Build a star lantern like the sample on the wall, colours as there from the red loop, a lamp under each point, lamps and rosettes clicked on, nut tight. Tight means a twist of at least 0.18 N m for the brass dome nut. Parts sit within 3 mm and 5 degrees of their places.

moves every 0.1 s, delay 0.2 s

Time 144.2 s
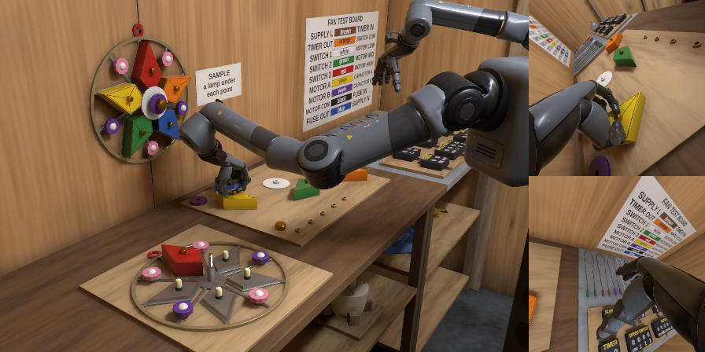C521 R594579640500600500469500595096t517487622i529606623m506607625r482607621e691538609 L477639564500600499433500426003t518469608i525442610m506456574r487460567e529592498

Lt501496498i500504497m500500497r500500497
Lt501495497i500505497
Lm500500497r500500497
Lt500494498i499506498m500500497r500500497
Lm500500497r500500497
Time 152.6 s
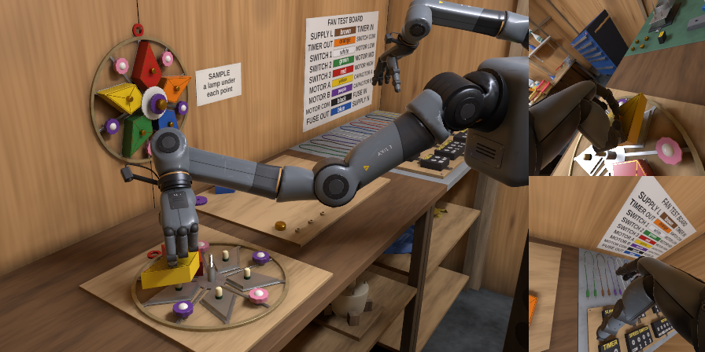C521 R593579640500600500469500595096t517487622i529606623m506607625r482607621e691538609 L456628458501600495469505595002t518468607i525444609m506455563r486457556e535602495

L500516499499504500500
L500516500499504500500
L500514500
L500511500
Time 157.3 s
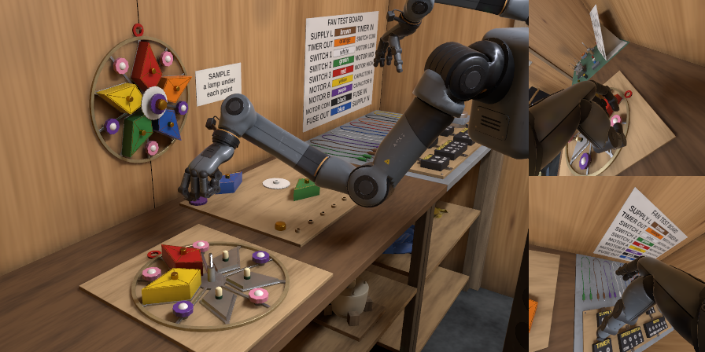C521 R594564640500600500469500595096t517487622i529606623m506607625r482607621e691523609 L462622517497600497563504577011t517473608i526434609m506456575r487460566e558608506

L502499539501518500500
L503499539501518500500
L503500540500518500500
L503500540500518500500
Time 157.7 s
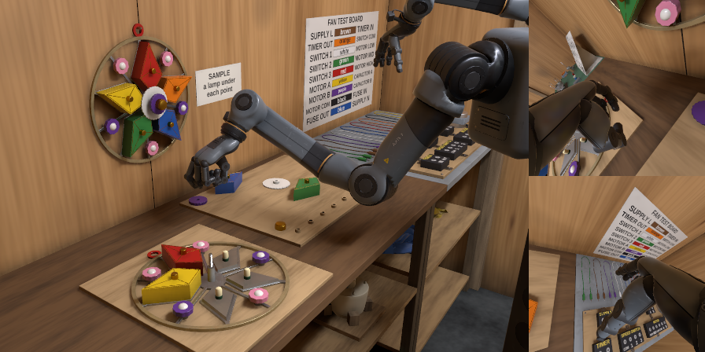C521 R593564640500600500469500595096t517487622i529606623m506607625r482607621e691523609 L464622534498600498582503557011t517473608i526434609m506456575r487460566e559609510

L503500540501518499500
L503499540501518499500e496497506
L502499539501518500500
L502500539501518500500
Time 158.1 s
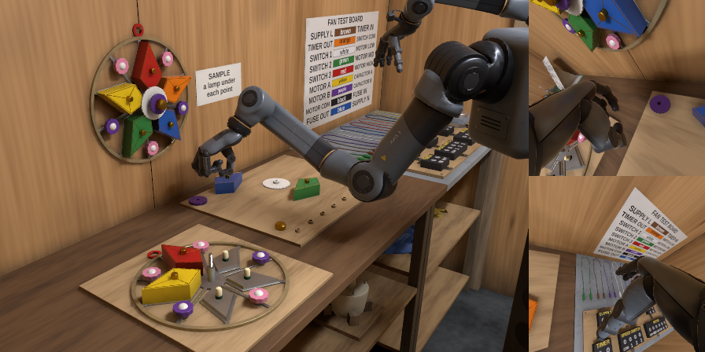C521 R594564640500600500469500595096t517487622i529606623m506607625r482607621e691523609 L466622554498600499596502530011t517473608i526434609m506456575r487460566e559608513

L503500540500519500500
L503501540500519499500
L503503539501518499500
L503507539501518500500
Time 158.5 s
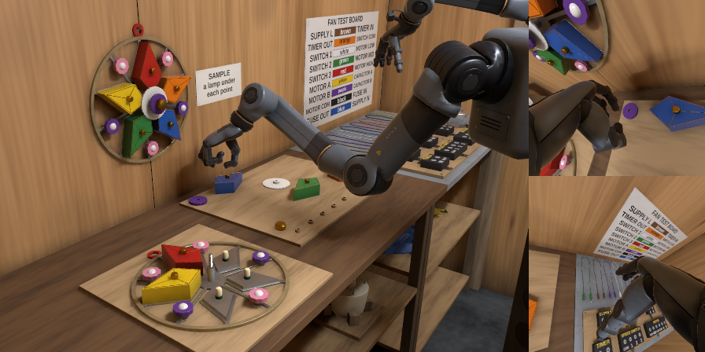C521 R593564640500600500469500595096t517487622i529606623m506607625r482607621e691523609 L468622571499600499600501502011t517473608i526434609m506456575r487460566e557606517

L502514535500518500500
L502520529500517500500
L501520518501512500500
L501518508501506500500
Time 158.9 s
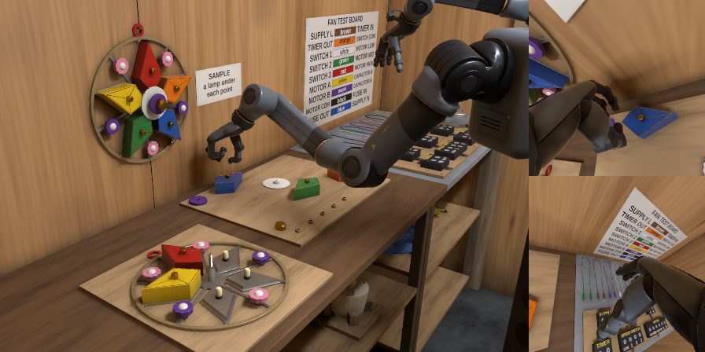C521 R594564640500600500469500595096t517487622i529606623m506607625r482607621e691523609 L470625586500600499598500478011t517473608i526434609m506456575r487460566e555604522

L500511502
hold
L500500499500500500500
hold
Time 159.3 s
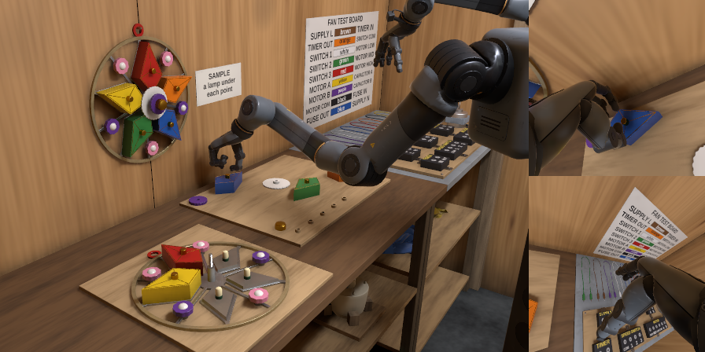C521 R593564640500600500469500595096t517487622i529606623m506607625r482607621e691523609 L470633593500600500593500464011t517473608i526434609m506456575r487460566e555603523

hold
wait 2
L501505500
L501510500
L500513500500501500500
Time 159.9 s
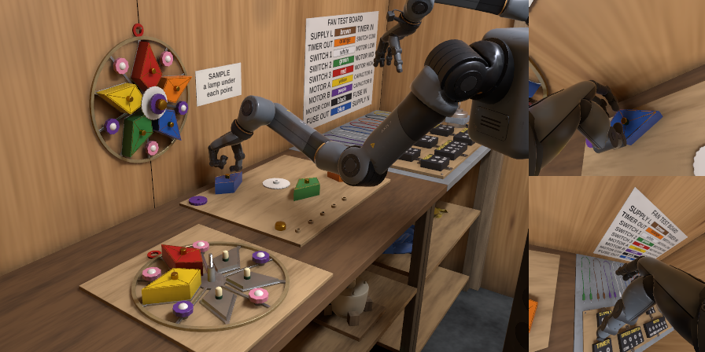C521 R593564640500600500469500595096t517487622i529606623m506607625r482607621e691523609 L470633593500600500593500464011t517473608i526434609m506456575r487460566e555603522

L500512501t500497500i500503500
L500508501t500495500i500505500
L500503500i500505500
Li500505500
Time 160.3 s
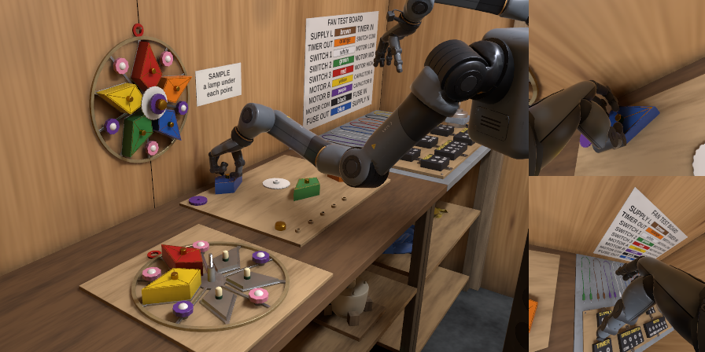C521 R593564640500600500469500595096t517487622i529606623m506607625r482607621e691523609 L470639593500600499593500463009t517472608i526436609m506456575r487460566e556604522

L501500500i500505500
Lt500499500i500505500
Lt500502499i500501499
Lt500499498i500502498m500500499r500500499
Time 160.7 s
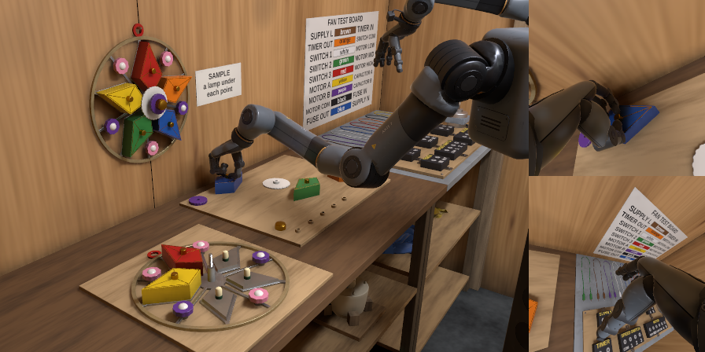C521 R594564640500600500469500595096t517487622i529606623m506607625r482607621e691523609 L471639593500600500593500463003t517468608i525442609m506456575r487460566e556604522

Lt501496497i500503497m500500497r500500497
Lt501494498i500504498
Lm500500497r500500497
Lt501495499i500505498m500500497r500500497
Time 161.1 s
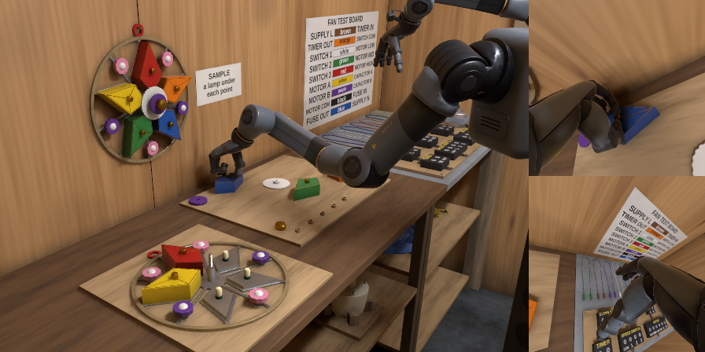C521 R593564640500600500469500595096t517487622i529606623m506607625r482607621e691523609 L471639593500600500593500463002t517468606i525443608m506456573r487460565e556604522

Lm500500497r500500497
L500498500t501498500i500503499m500500497r500500497
L500487500t500498500m500500497
L500474498r500499499
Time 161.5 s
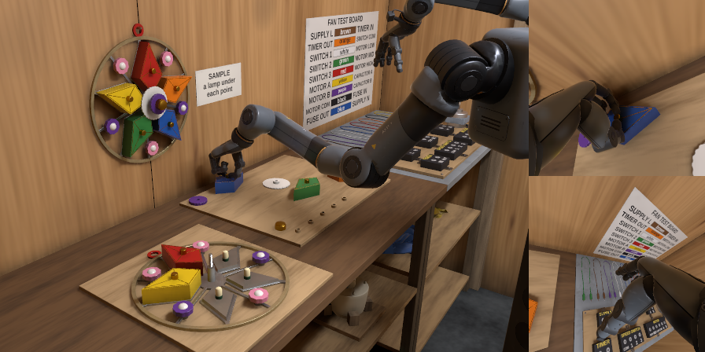C521 R594564640500600500469500595096t517487622i529606623m506607625r482607621e691523609 L471639593500600500593500463002t517468607i525443608m506456569r487460561e556604522

L502463489500503500500
L504458478500506500500
L507466463500508500500
R500499499 L509478452500510500500t501497499e503509462
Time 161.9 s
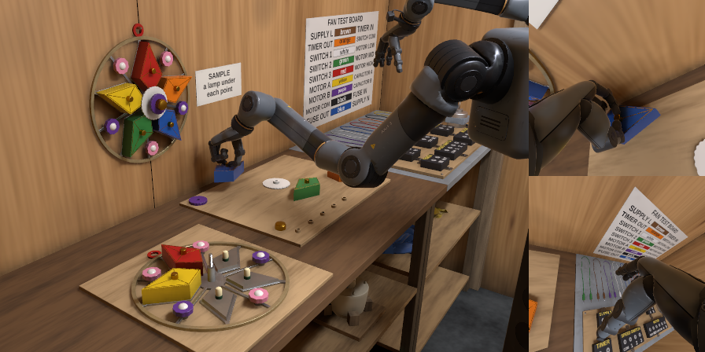C521 R594564640500600500469500595096t517487622i529606623m506607625r482607621e691523609 L471627590500600500592500460002t517468607i525443609m506456567r487459559e555604521

L510490446500511500500t501496498i500504498m500500499r500499499
L510496444500511500500t501495498m500500498r500499498
L511499444500511499500i499505498
L511500444500511499500t501495498m500499498r500499498
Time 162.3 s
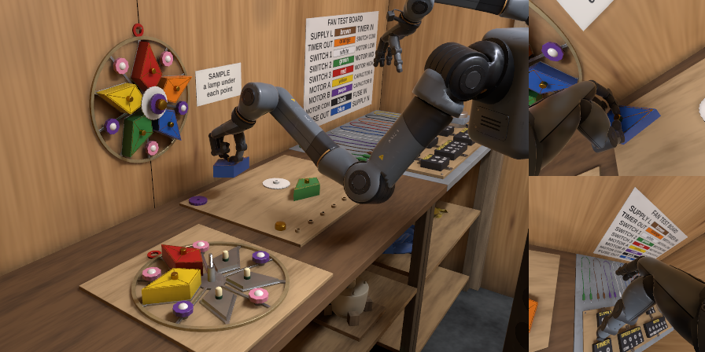C521 R593564640500600500469500595096t517487622i529606623m506607625r482607621e691523609 L474619570498600500585501447002t517468607i525443609m506456566r487458559e556607506

L511501444500511500500i500506497
L511501443500511500500t502494498
L511501443500511500500m500500499
L511501444500511499500
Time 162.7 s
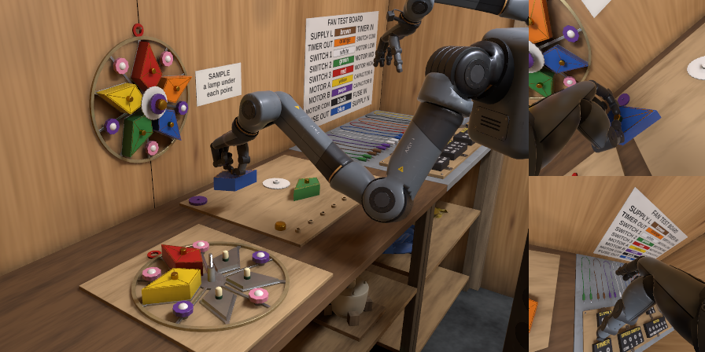C521 R593564640500600500469500595096t517487622i529606623m506607625r482607621e691523609 L478619546498600501575502434002t517468607i525444609m506455564r486457557e563610489

L511500444500511499500
L511500444501511500500
L511501444501511500500
L511500444500511500500
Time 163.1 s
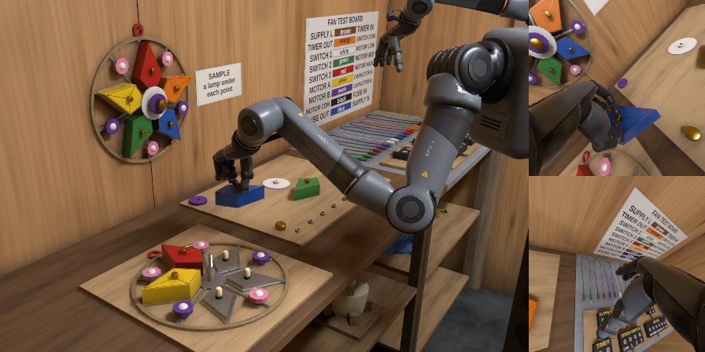C521 R593564640500600500469500595096t517487622i529606623m506607625r482607621e691523609 L482618522498600501563502422002t517468607i525444609m506455563r486457557e570609473

L511500445500511499500e511491479
L510501446500510499500
L510502445500510500500
L511504446500511500500
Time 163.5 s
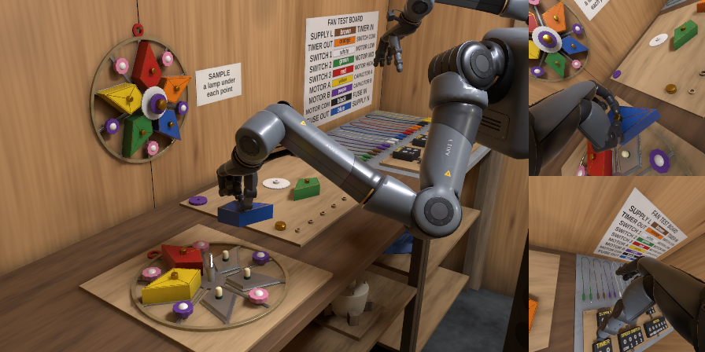C521 R594564640500600500469500595096t517487622i529606623m506607625r482607621e691523609 L486618498498600503549503413002t517468607i525444609m506455563r486457557e576605462

L511510450501511500500
L509517457501509500500i499507497
L505519472500506499500
L502517487499503499500
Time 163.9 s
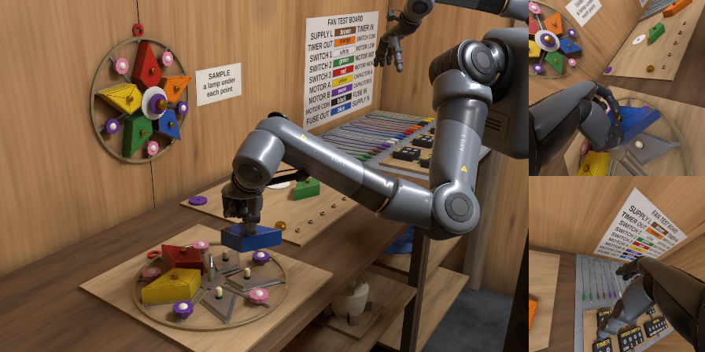C521 R594564640500600500469500595096t517487622i529606623m506607625r482607621e691523609 L489622475498600504534504406002t517468607i525444609m506455563r486457557e580600453

L501511497
hold
L500500500500500500500
hold
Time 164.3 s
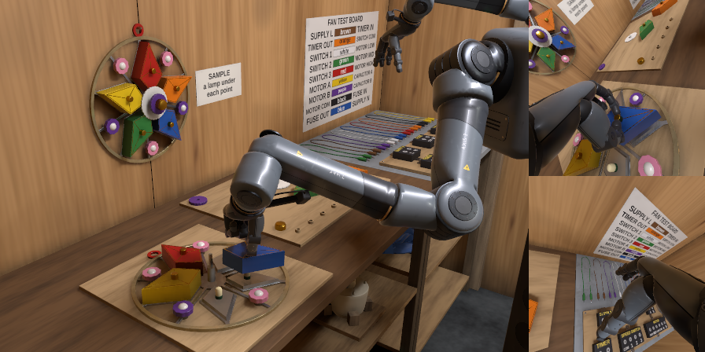C521 R593564640500600500469500595096t517487622i529606623m506607625r482607621e691523609 L490628470499600504530504405002t517468607i525444609m506455563r486457557e580599452

hold
hold
hold
hold
hold
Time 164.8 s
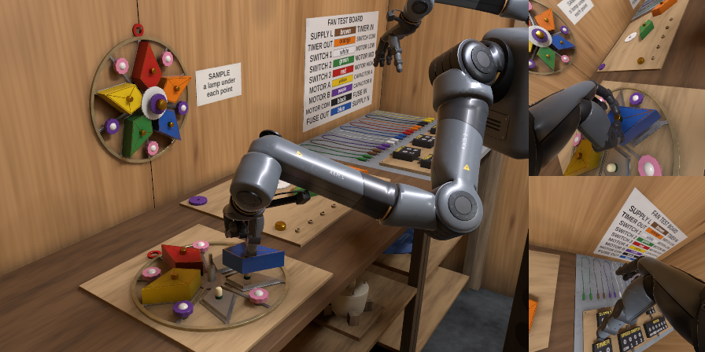C521 R593564640500600500469500595096t517487622i529606623m506607625r482607621e691523609 L490628470499600504530504405002t517468607i525444609m506455563r486457557e580599452

L500506501
L500513501501500500500
L500517502
L500517502501500499500
L500515501
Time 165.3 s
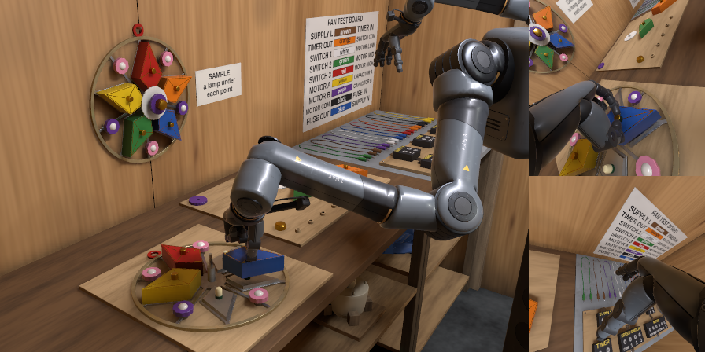C521 R593564640500600500469500595096t517487622i529606623m506607625r482607621e691523609 L490631470499600505531505405002t517468607i525444609m506455563r486457557e581600452

L500512500
L501507500
hold
hold
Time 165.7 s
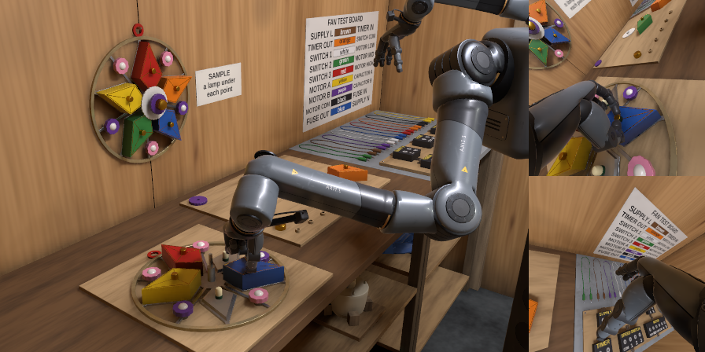C521 R593564640500600500469500595096t517487622i529606623m506607625r482607621e691523609 L490638470500600505531505405002t517468607i525444609m506455563r486457557e581601454

L500500500t501495499i499505497
Lt501498500i500502499
L500499500t500501500i500499500
Lt500501500
L500500500t500502500i500498500
Lt500503500i500498500
Lt501506500i501492500m500500502r500501502
Lm500501506r500501505
Lt500502500m500500506r500501505
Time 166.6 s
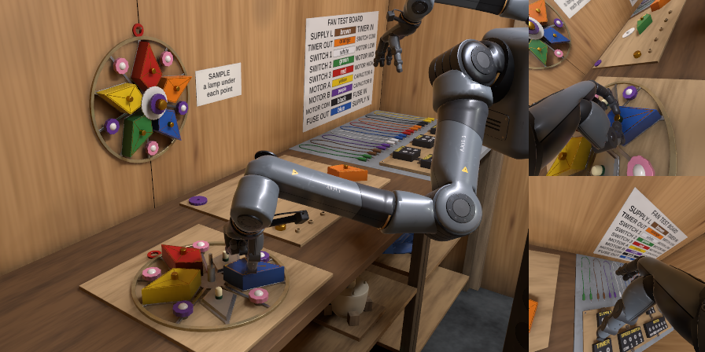C521 R593564640500600500469500595096t517487622i529606623m506607625r482607621e691523609 L490637470500600505531505405006t517470608i525442610m506455563r486457557e581601454

L500497500m500500506r500501505
L501487502t500499500i500499499m500500505r500501505
L502477507500503500500m500501505r500501504e498499499
L506471519500507500500r500501503
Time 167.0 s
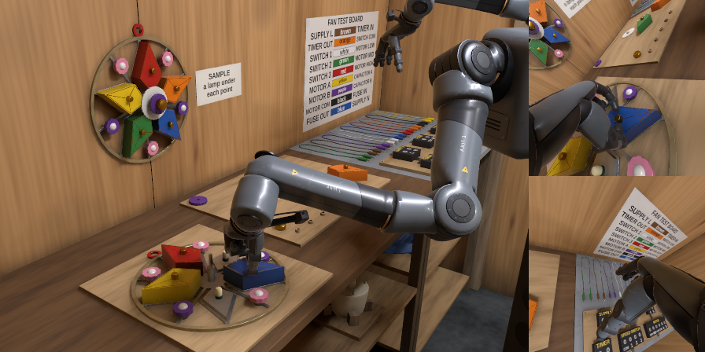C521 R593564640500600500469500595096t517487622i529606623m506607625r482607621e691523609 L490637470500600505531505405013t517474608i526435610m506455570r487458562e581601454

L509470531499509500500
L512478541499510500500
L514487548500511500500
L515495551500512500500
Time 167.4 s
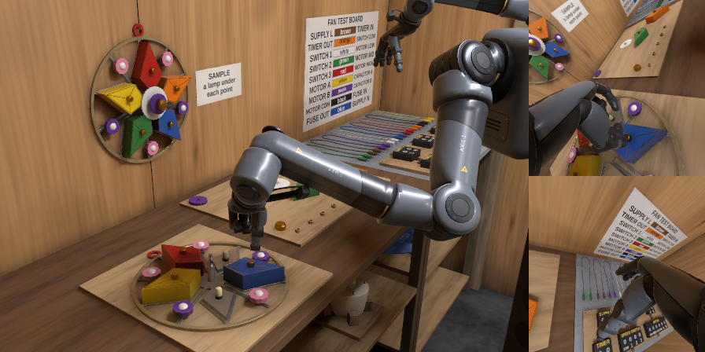C521 R593564640500600500469500595096t517487622i529606623m506607625r482607621e691523609 L493626478500600504522504403012t517474608i526434609m506456574r487460566e580600453

L514498550500511500500
L514499550500511500500
L515500551500511500500
L515500551500511500500
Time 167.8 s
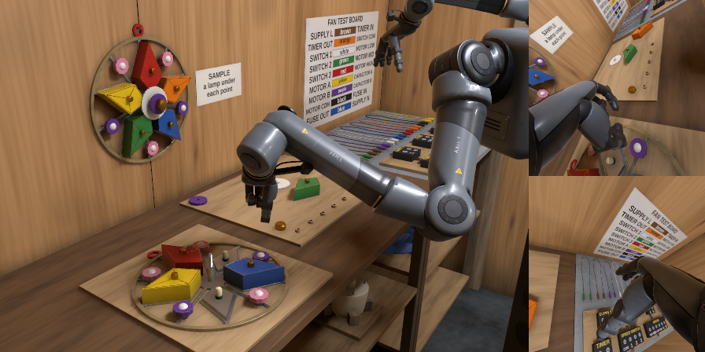C521 R594564640500600500469500595096t517487622i529606623m506607625r482607621e691523609 L500622499500600503506503400012t517474608i526434609m506456575r487460567e580603457

L514499551500511500500e488506516
L515499551500511500500e486506517
L515500550500511500500e485505517
L515499551500512500500e483504518
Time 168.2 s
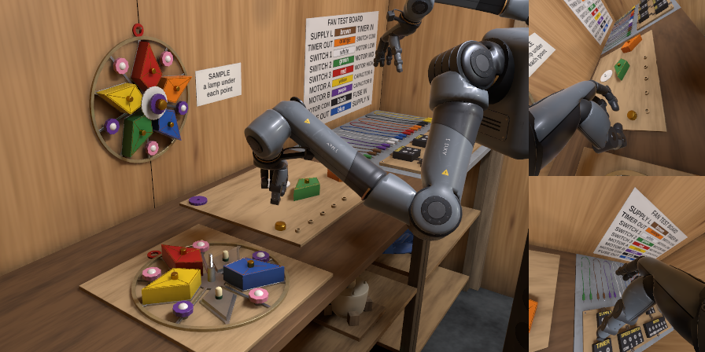C521 R594564640500600500469500595096t517487622i529606623m506607625r482607621e691523609 L507622521501600502489502401012t517474608i526434609m506456575r487460567e576605462

L515499551500511500500e482503520
L515500551500511500500e481503522
L515500550500511500500e481502524
L515499550500511501500e480501527
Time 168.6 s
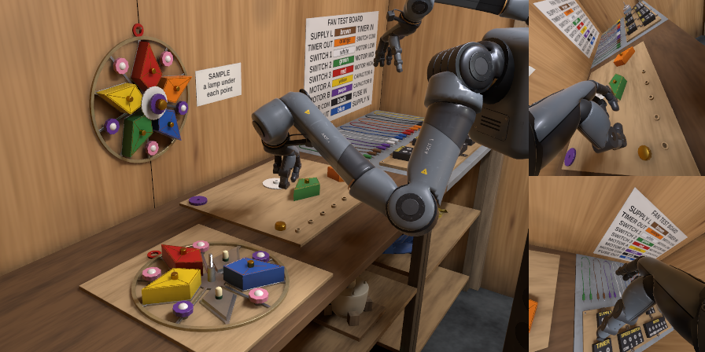C521 R593564640500600500469500595096t517487622i529606623m506607625r482607621e691523609 L515622543501600501472502404012t517474608i526434609m506456575r487460567e569607470

L515500550500511501500
L515502550500511500500
L514506549500511500500
L513514543500510501500
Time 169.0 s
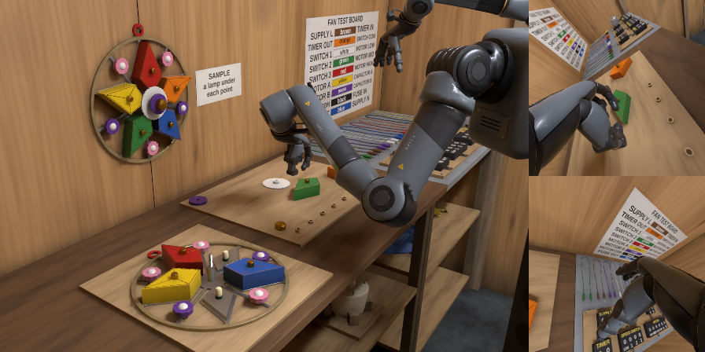C521 R593564640500600500469500595096t517487622i529606623m506607625r482607621e691523609 L522623565501600500456500410012t517474608i526434609m506456575r487460567e561607482

L511521535500509501500
L506521521501506500500
L503517508501503500500
L501509501
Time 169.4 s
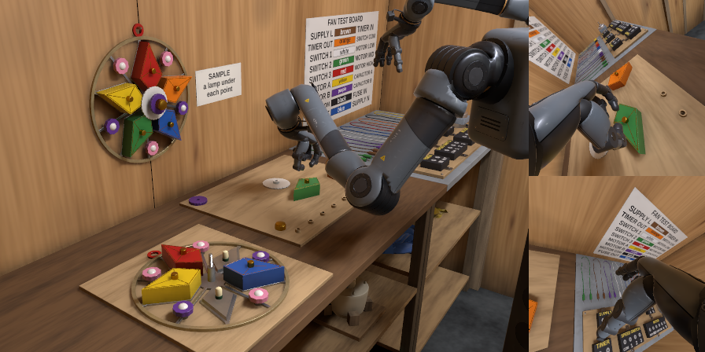C521 R593564640500600500469500595096t517487622i529606623m506607625r482607621e691523609 L528629583500600498443499418012t517474608i526434609m506456575r487460567e555607495

hold
hold
L500500500
hold
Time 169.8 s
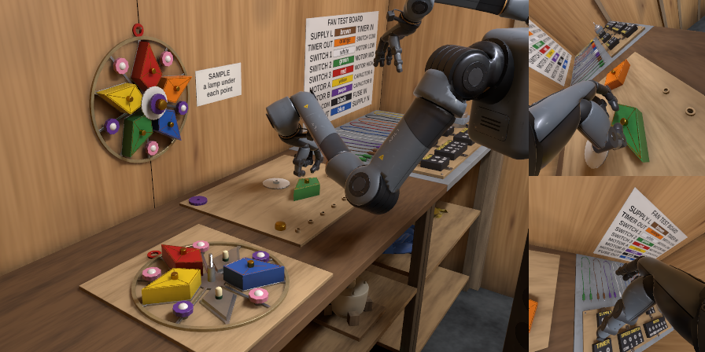C521 R593564640500600500469500595096t517487622i529606623m506607625r482607621e691523609 L529633585500600499441500420012t517474608i526434609m506456575r487460567e556607496

hold
hold
L500506500
L500511501
L500513501
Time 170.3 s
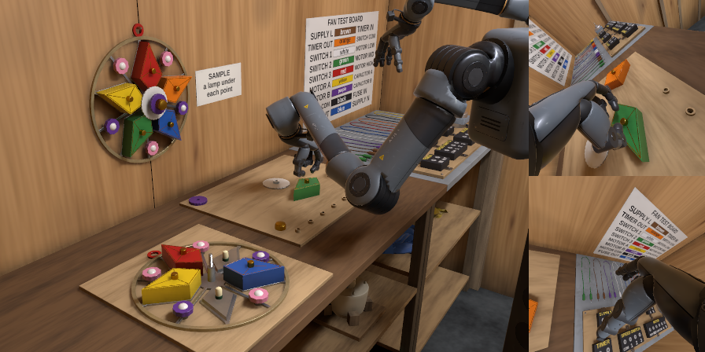C521 R593564640500600500469500595096t517487622i529606623m506607625r482607621e691523609 L529633585500600499441500419012t517474608i526434609m506456575r487460567e556607496

L500512500t500497500i500502500
L500508500t500495500i500505500
L500503500
L500501500i500505500
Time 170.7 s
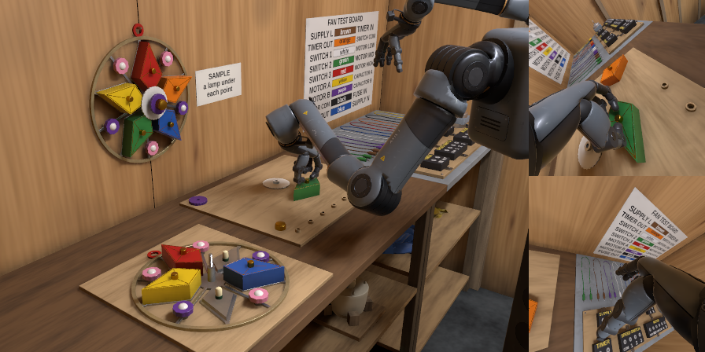C521 R593564640500600500469500595096t517487622i529606623m506607625r482607621e691523609 L529639585501600499441500419010t517472608i526435609m506456575r487460567e557608495

Li500505500
Lt500499500i500505500
Lt500498500i500505500
Lt500501499i500500499
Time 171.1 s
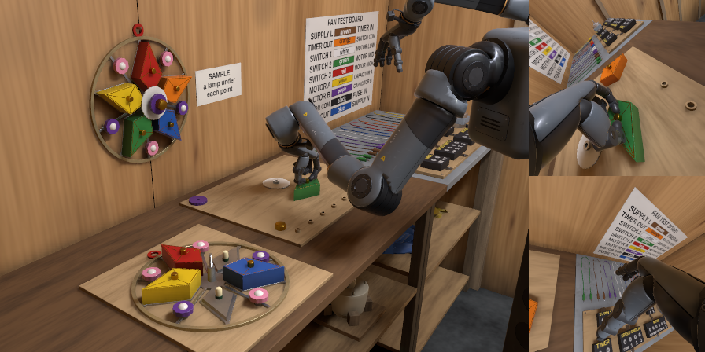C521 R593564640500600500469500595096t517487622i529606623m506607625r482607621e691523609 L529640586500600499441500419003t517469608i525441609m506456575r487460567e557608495

Lt501498498i500502498m500500499r500500499
Lt501495497i500504497m500500497r500500497
hold
Lt501494498i500505498m500500497r500500497
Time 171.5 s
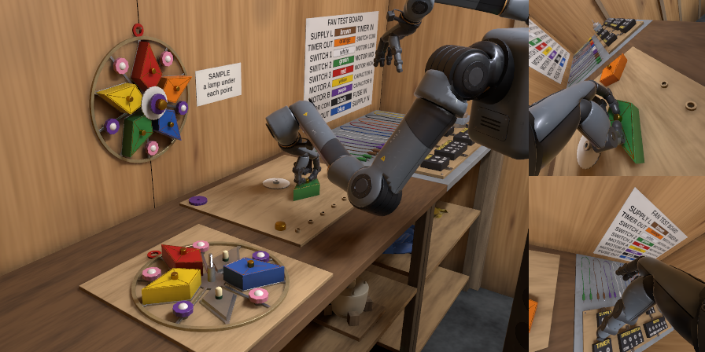C521 R593564640500600500469500595096t517487622i529606623m506607625r482607621e691523609 L529640585500600499441500419003t517469607i525443608m506456574r487460566e557608495

Lm500500497r500500497
L500498500m500500497r500500497
L500488500i500506498m500500497r500500497
L500475498m500500497r500500497e498498503
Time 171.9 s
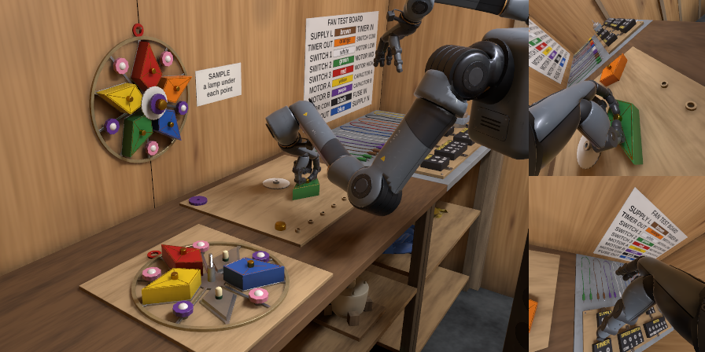C521 R593564640500600500469500595096t517487622i529606623m506607625r482607621e691523609 L529640585500600499441500419001t517468607i525443608m506456570r487460562e557608495

L497464491500497500500
L494459481500494500500m500500497r500499498
L489466467500492500500
L485478457500491500500
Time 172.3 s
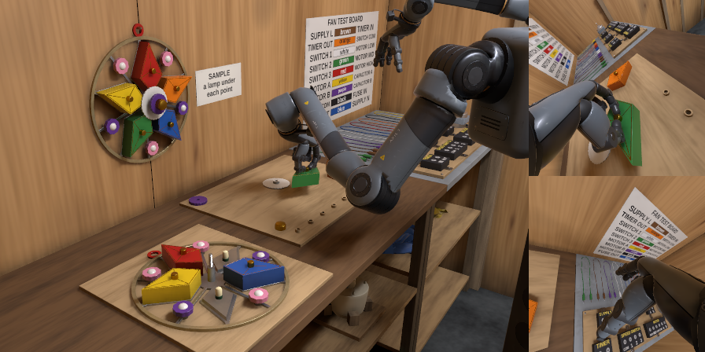C521 R593564640500600500469500595096t517487622i529606623m506607625r482607621e691523609 L528630584500600500442500418001t517468607i525444609m506456567r487460559e556607495

L483489451500490499500m500499498r500499499
L482496449500490499500
L482500448500490499500e514496465
L482500448500489500500e512492462
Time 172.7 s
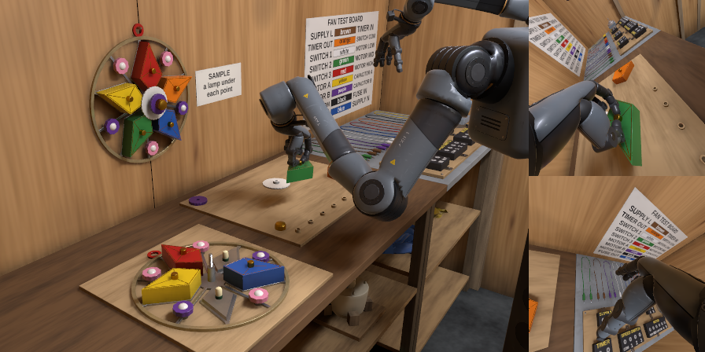C521 R593564640500600500469500595096t517487622i529606623m506607625r482607621e691523609 L521619565500600500455501411002t517468607i525444609m506456564r487458557e558606485

L482500448500489500500e514493467
L482500448500490500500
L483501450500490500500
L482501450500490500500
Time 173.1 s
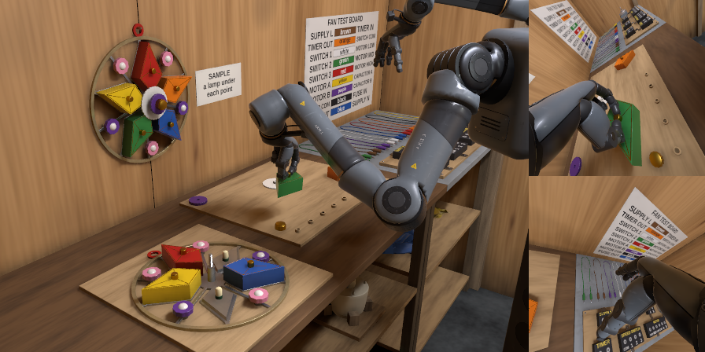C521 R593564640500600500469500595096t517487622i529606623m506607625r482607621e691524609 L512619542500600501470501405002t517468607i525444609m506455563r487458557e563604469

L482500448500490500500
L483500449500490499500
L483500449500489499500
L483500449500489500500
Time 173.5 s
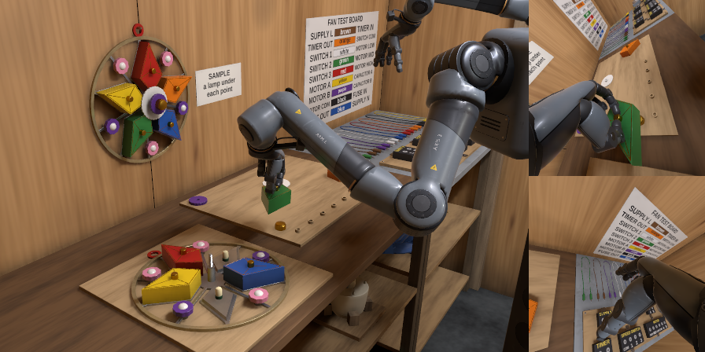C521 R593564640500600500469500595096t517487622i529606623m506607625r482607621e691523609 L503619520500600502485502401002t517468607i525444609m506455563r487458557e570602461

L482501448499490500500
L483501449500490500500
L483500450500490500500
L483500449500490500500
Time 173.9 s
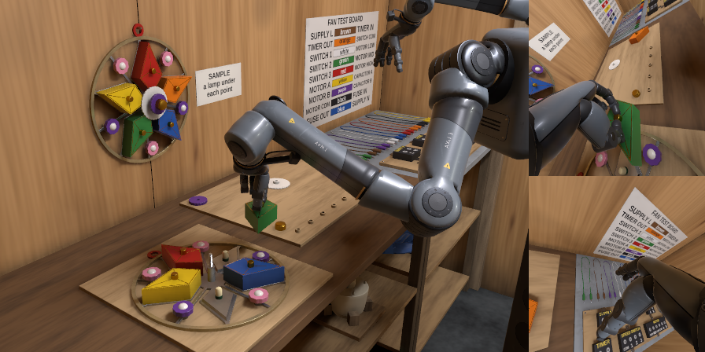C521 R594564640500600500469500595096t517487622i529606623m506607625r482607621e691523609 L494619498500600503501503400002t517468607i525444609m506455563r487458557e573599455

L482499449500489501500
L482500449500489501500
L483502449499490500500t501495499i500506496r500499499
L483504450499490500500
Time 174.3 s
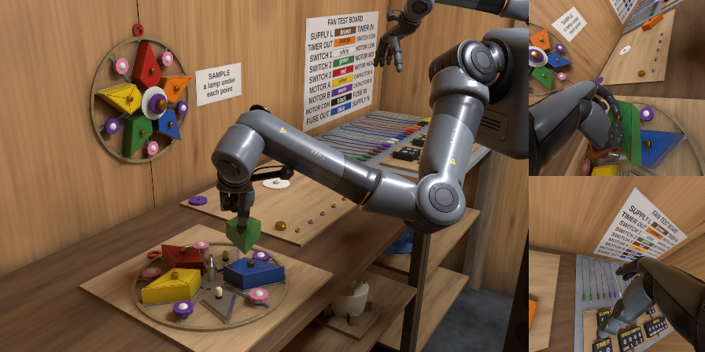C521 R593564640500600500469500595096t517487622i529606623m506607625r482607621e691523609 L486619476500600504517504402002t517468607i525444609m506455563r487458557e572595451

L484510454500490501500
L486516461500491501500
L492519476499494500500
L496517489499497500500
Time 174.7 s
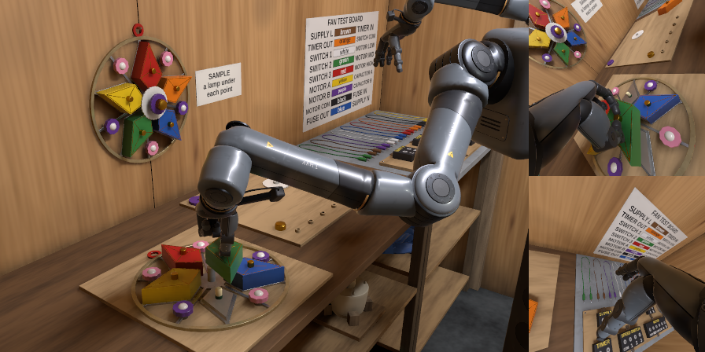C521 R593564640500600500469500595096t517487622i529606623m506607625r482607621e691523609 L478622456499600504531504405002t517468607i525444609m506455563r486457556e568590448

L499510497
hold
hold
hold
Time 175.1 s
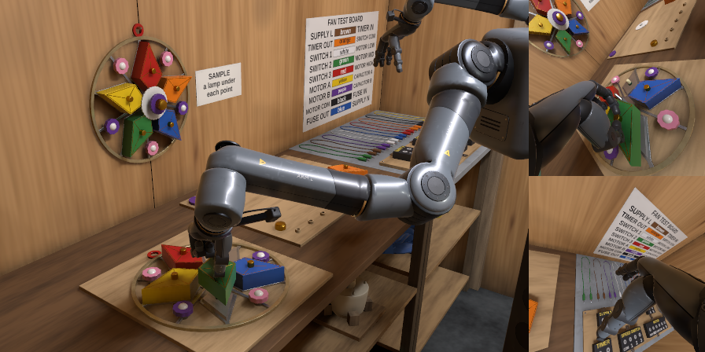C521 R593564640500600500469500595096t517487622i529606623m506607625r482607621e691523609 L476628451499600504535504407002t517468607i525444609m506455563r486457556e566589448

hold
hold
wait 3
L500506500500499500500
L499513501500498500500
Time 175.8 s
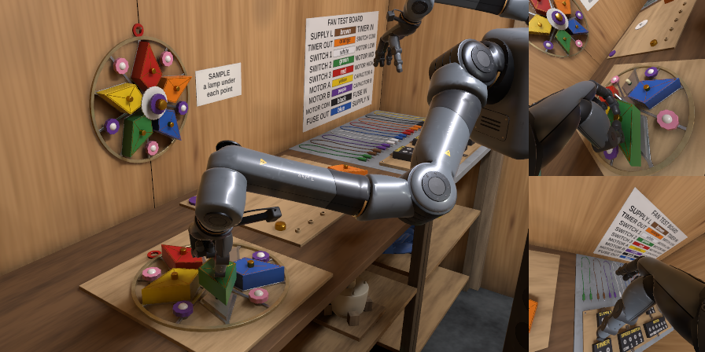C521 R593564640500600500469500595096t517487622i529606623m506607625r482607621e691523609 L476628451499600503535504407002t517468607i525444609m506455563r486457556e566589448

L499518501500498500500
L500518501500498500500
L501515501
L500512501
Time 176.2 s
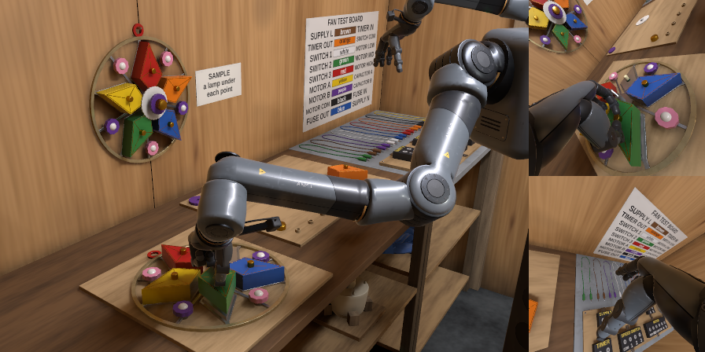C521 R593564640500600500469500595096t517487622i529606623m506607625r482607621e691523609 L476634451499600503538504407002t517468607i525444609m506455563r486457556e566591449

L500507500
hold
hold
Lt501497499i500503498
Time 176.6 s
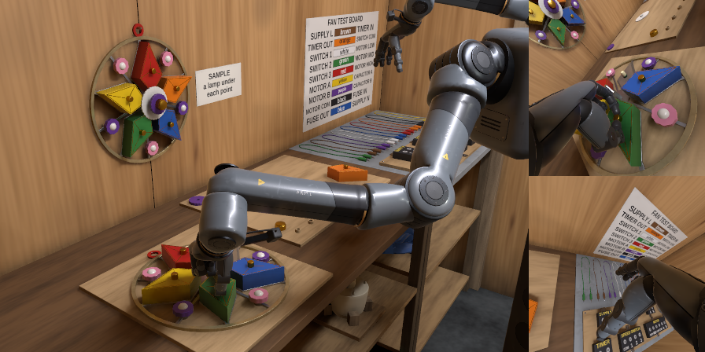C521 R594564640500600500469500595096t517487622i529606623m506607625r482607621e691523609 L476638451499600503538504408002t517468607i525444608m506455563r486457556e567592451

L500499500t500499500i500501500
Lt500501500i500499500
Lt500502500i500498500
Lt500503500i500498500
Lt500503500i500497500
Lt501505500i501493500m500501504r500501504
Lt501502500m500500506r500503506
Lm500500506r500502507
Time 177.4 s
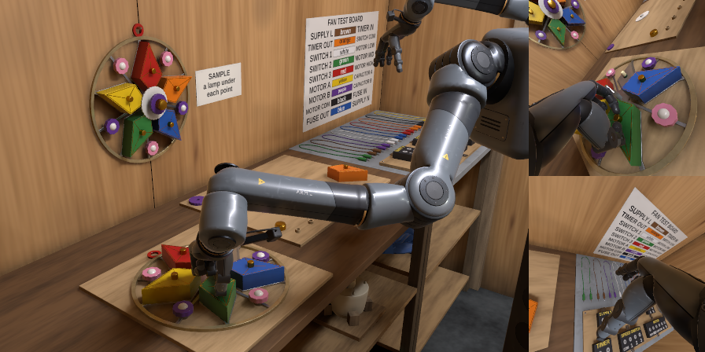C521 R593564640500600500469500595096t517487622i529606623m506607625r482607621e691523609 L476638451499600503538504408007t516471607i525440609m506455563r486457556e567592450

L501495500i500498500m500500506r500501506
L502485502500501500500m500500505r500500504
L505475509500504500500t500501500m500500504r500500503
L510468521500508500500e506502500
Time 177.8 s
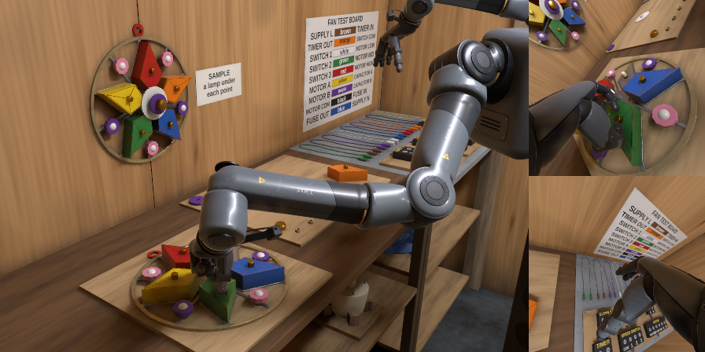C521 R593564640500600500469500595096t517487622i529606623m506607625r482607621e691523609 L476636451499600503538504408011t517473607i526434609m506456571r487460564e567592450

L516470533500510500500
L520480542500511500500m500500501
L522490548500511499500
L523496550500512499500
